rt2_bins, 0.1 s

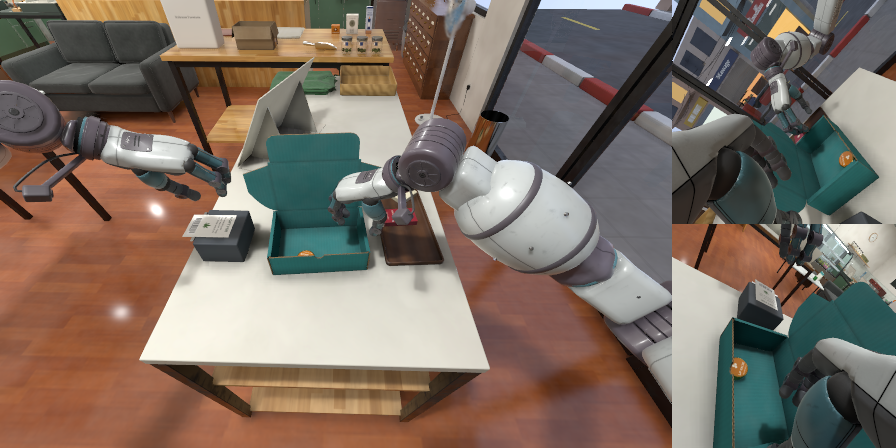R 636 -51 930, 13 -7 -99, 51 86 0, 60, tips 21 18 153, 30 98 155, 5 98 154. L 638 263 1026, 34 -22 -91, -8 96 -26, 40, tips 22 -28 153, 30 -88 155, 6 -88 154. Base. Head 0 47. Camera 221 0 1373, 68 0 -73, 0 -100 0

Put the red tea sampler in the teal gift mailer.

0 130 116 128 127 128 113 119 128 128 128 128 128 128 128 128 128 128 128 128 128 128 128 171 128 128 128 128 128 128 128 128 128 128 128 128 128 128
